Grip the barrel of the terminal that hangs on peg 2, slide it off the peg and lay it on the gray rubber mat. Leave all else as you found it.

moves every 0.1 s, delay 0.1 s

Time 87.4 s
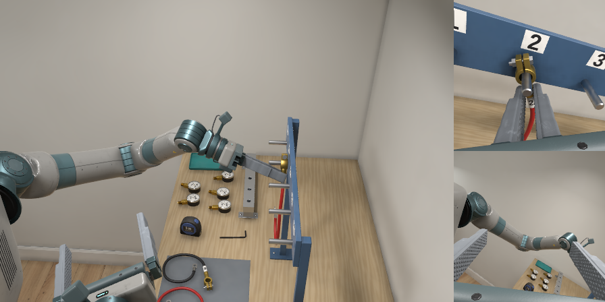C535 R446650399474507596592472527128e453725309 L537697498592534478494458410013e421724556

L482497501e491496508
L470496502e482496514
L462497502500500501500e478494517
L457501499502501504500
L456507497504502508500
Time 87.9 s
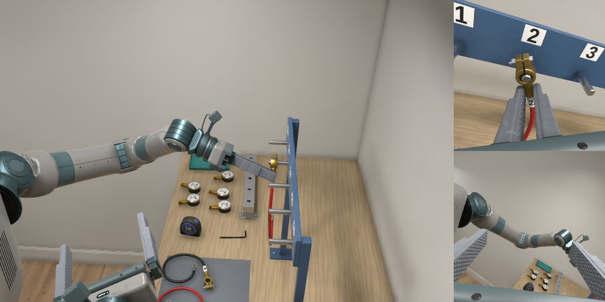C535 R446650399474507596592472527128e453725309 L528696499592534479495457410013e415723560

L462513492506503513500
L468518490508504517500
L473520488509505519500
L475520488509505520500
L475520488509505520500
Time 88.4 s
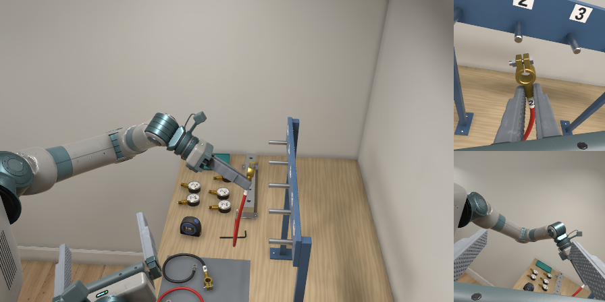C535 R446650399474507596592472527128e453725309 L512703496582553479498465406013e413716564

L476520488510505520500
L477520488510505520500
L477519488510505520500
L478519488510504520500e526482488
L478518488510504520500e524476490
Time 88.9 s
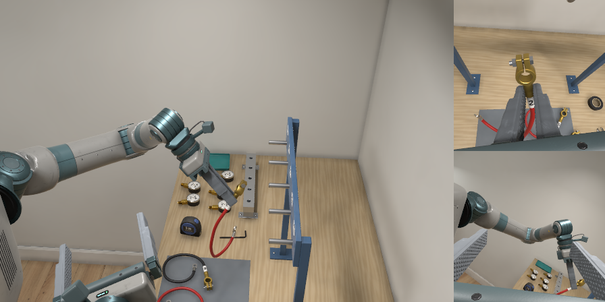C535 R446650399474507596592472527128e453725309 L502713491560578483500479402013e424710560

L478518489510504520500e524475488
L478517489509505520500e522477488
L480516490509505519500e520478489
L481514491508504518500e520478487
L483512492507503515500e517481488
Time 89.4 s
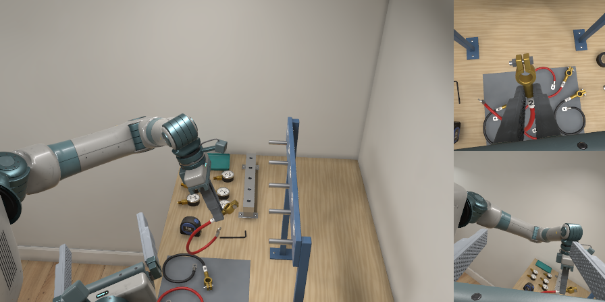C535 R446650399474507596592472527128e453725309 L493721486533594492497493400013e434699555

L486509494506503513500e514482490
L491505496e509487493
L495502498502501504500e505493496
hold
hold
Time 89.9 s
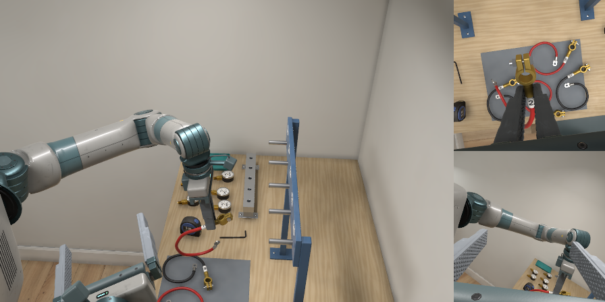C535 R446650399474507596592472527128e453725309 L489726484516599499494500400013e438692552

hold
L499498500
hold
hold
L498497500
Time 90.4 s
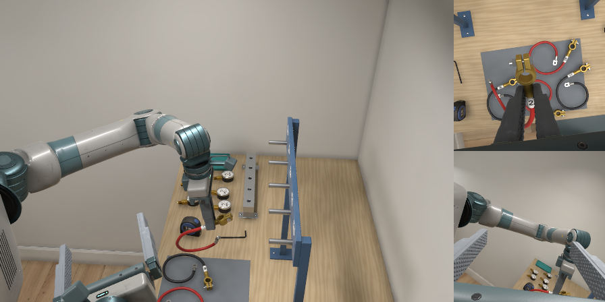C535 R446650399474507596592472527128e453725309 L489726484515599499494500400013e438692552

hold
hold
hold
hold
hold
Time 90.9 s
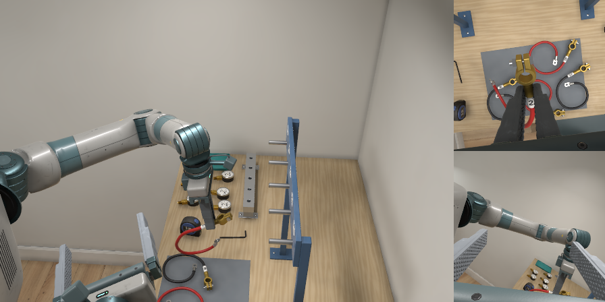C535 R446650399474507596592472527128e453725309 L488726484516599499494500400013e438692552

hold
hold
hold
hold
hold
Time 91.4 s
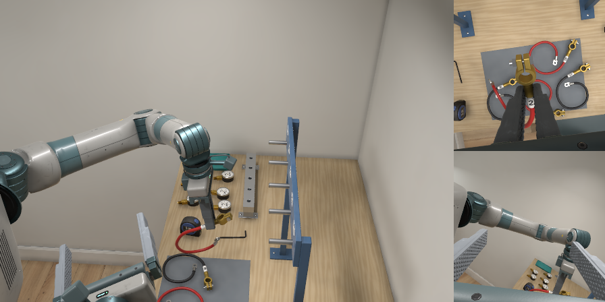C535 R446650399474507596592472527128e453725309 L488726484516599499494500400013e438692552

L501501500500505500500e498495503
L504503501500511499500e496490505
L507506501500517499500e495487506
L508507501500520499500e494489507
L509508502500521500500e496493504
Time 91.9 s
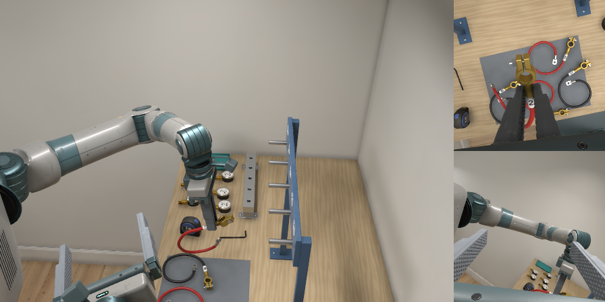C535 R446650399474507596592472527128e453725309 L490727484516599497483500401013e437689554

L508508502500522500500
L508508501500522499500
L508509501500522499500
L508508501500522499500
L508508501500522499500
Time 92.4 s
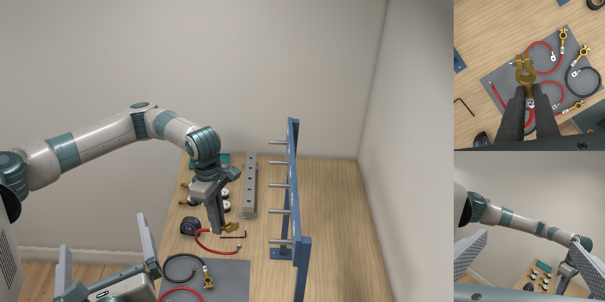C535 R446650399474507596592472527128e453725309 L494731485514599492451500413013e435689556

L508508501500522499500
L508508501500522499500
L508508501500522500500
L508509501500522500500
L508514502501521500500
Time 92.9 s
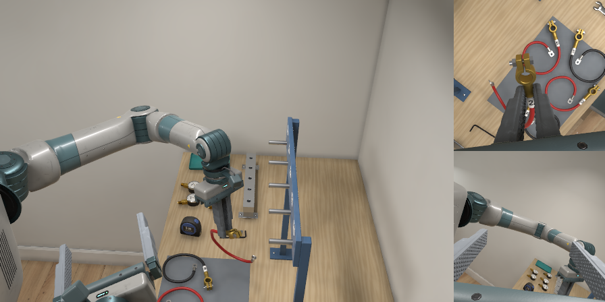C535 R446650399474507596592472527128e453725309 L498736486511599487424499435013e435691555

L507520504503521501500
L504534508508518503500
L501547511512514505500
L497556513515509506500
L496559513517505506500
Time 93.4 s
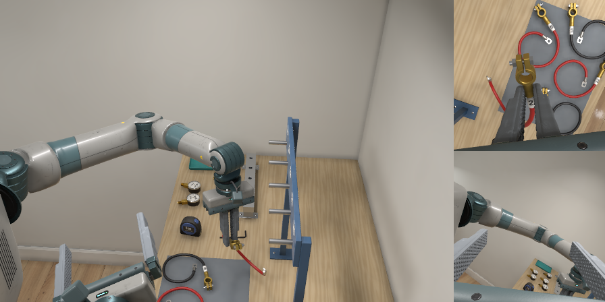C535 R446650399474507596592472527128e453725309 L501748488503600492408499460013e438696552

L494559514518502506500
L494558514518500506500
L494556514516500505500
L495554514514500504500
L495551514512500504500
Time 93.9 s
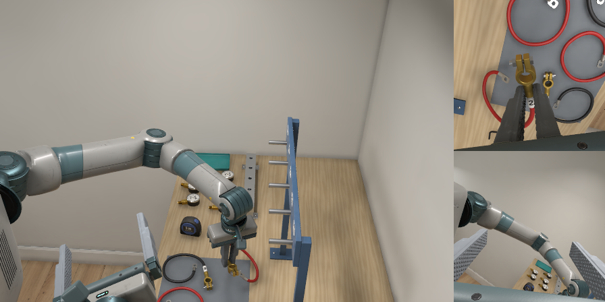C535 R446650399474507596592472527128e453725309 L500775495492598517407499463013e444705543

L496547513510500503500
L496542512509500502500
L496537511507500502500
L497532509505500501500
L498525508
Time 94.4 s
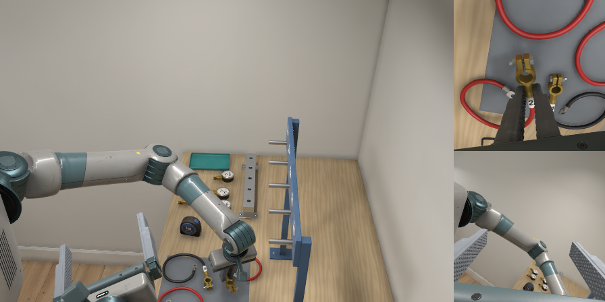C535 R446650399474507596592472527128e453725309 L498797501487594532407499463013e446714536

L498518506
L498511504
L499506502
hold
hold
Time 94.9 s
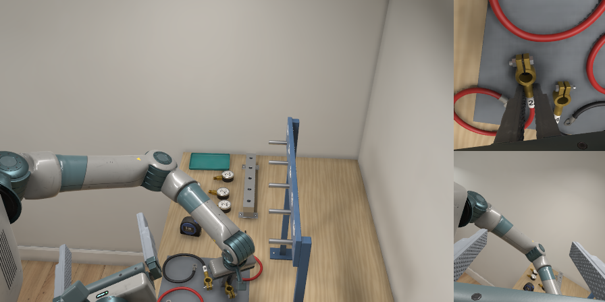C535 R446650399474507596592472527128e453725309 L498805503486593534407500463013e446718534

hold
L498498500501501500515
hold
L499498500500500500500
hold
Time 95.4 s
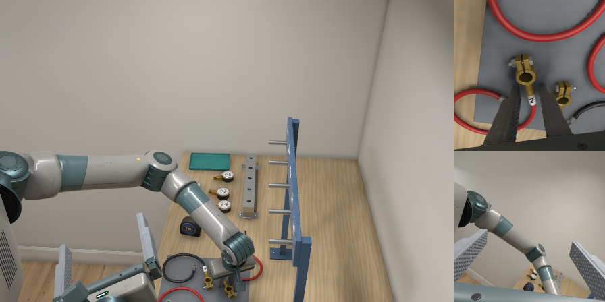C535 R446650399474507596592472527128e453725309 L498805503487593535407500464028e446718534

L499497500500500500505
L498485499500500500500
L497470499498500499523
R498499500 L491457499493500497500
L484452498488500495528
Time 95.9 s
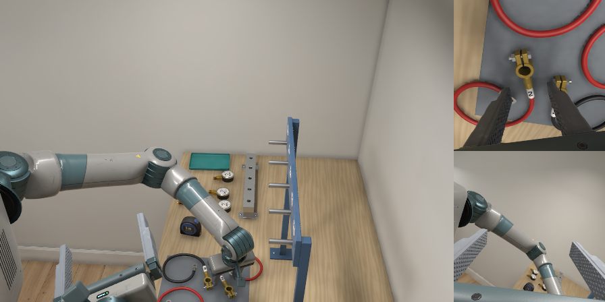C535 R446651399474507596592472527128e453725309 L497799503487593533407500463056e445716536

L477455497483500494500
L475459496480500493526
L475463496479500493500
L475465496480500493519
L477469496482500494500
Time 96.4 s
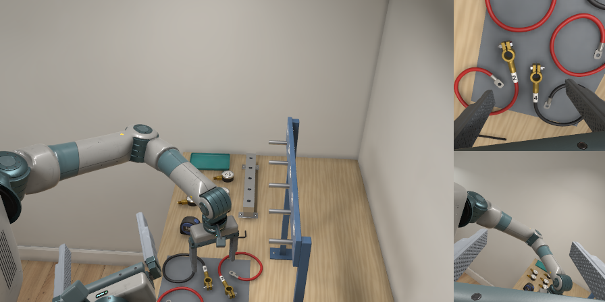C535 R446650399474507596592472527128e453725309 L488781502498600508407501464124e431707555

L480473496484500495500
L487482497489500497500
hold
hold
hold
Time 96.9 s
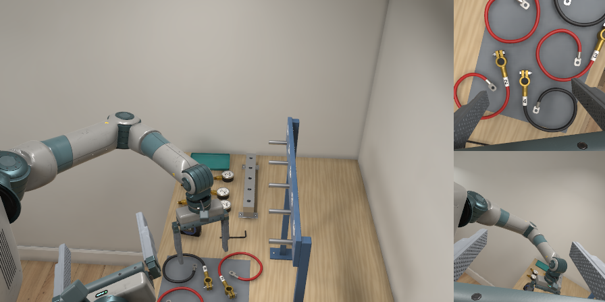C535 R446650399474507596592472527128e453725309 L481772501504599490407500464128e417703566

hold
hold
hold
L499500499
hold
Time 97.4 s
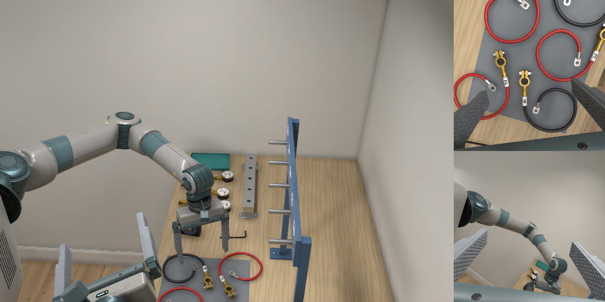C535 R446650399474507596592472527128e453725309 L482772501504599490407500464128e417703566

L499500499
hold
hold
hold
hold
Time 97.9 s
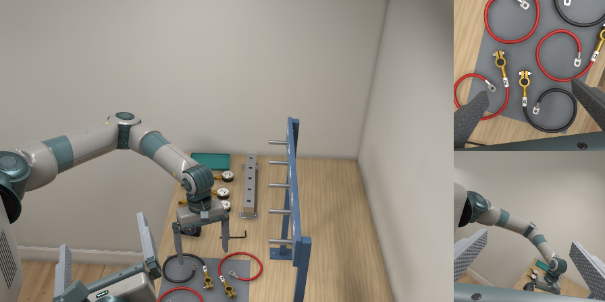C535 R446650399474507596592472527128e453725309 L482773500504599490407500464128e417703566

hold
hold
hold
hold
hold
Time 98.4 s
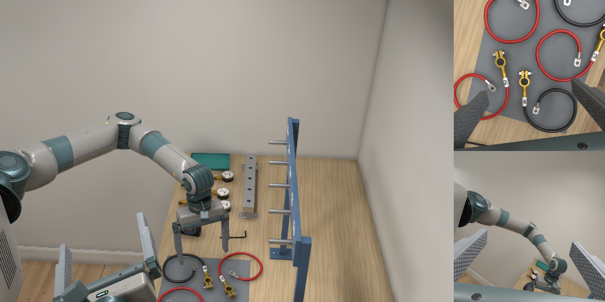C535 R446650399474507596592472527128e453725309 L482773500504599490407500464128e417703566

done
